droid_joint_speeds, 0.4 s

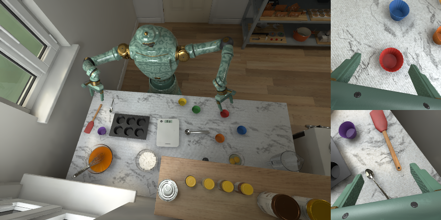R joints 85 71 -42 121 -158 132 12, 516 -392 1014, 47 -17 -86, -36 -93 -1, 91. L joints 31 112 -23 112 -126 70 50, 481 585 959, 43 40 -81, 69 -72 1, 94. Torso joints 199. Base. Camera 1008 290 2055, -38 -12 -92, -12 99 -8

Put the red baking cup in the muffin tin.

[0.01, 0.00, 0.00, 0.00, 0.00, 0.01, 0.00, 0.17, -0.11, -0.08, 0.08, 0.02, -0.10, 0.01, 0.05, 0.15, 0.000, 0.000, 0.000, 0.000]
